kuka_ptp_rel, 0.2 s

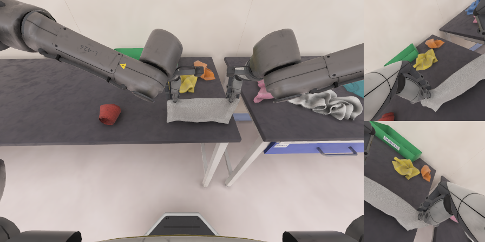R joints 115 74 -115 142 56 -61 101, 548 -188 146, -1 0 -100, 100 1 -1, 0, tips 17 39 135, 25 53 135, 9 55 135, -11 52 132. L joints 104 50 -92 135 63 -80 113, 546 27 147, 0 -1 -100, -100 -1 0, 0, tips 17 -41 135, 27 -56 136, 5 -55 136, -11 -51 131. Torso joints 584. Base. Head 0 49. Camera 133 -1 480, 66 0 -75, 0 -100 0

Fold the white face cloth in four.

R: PTP_REL {A1 -1.43, A2 -2.18, A3 0.00, A4 -3.29, A5 2.03, A6 1.74, A7 -1.65}
L: PTP_REL {A1 -1.57, A2 -0.36, A3 -0.28, A4 -3.01, A5 1.21, A6 1.91, A7 -2.74}
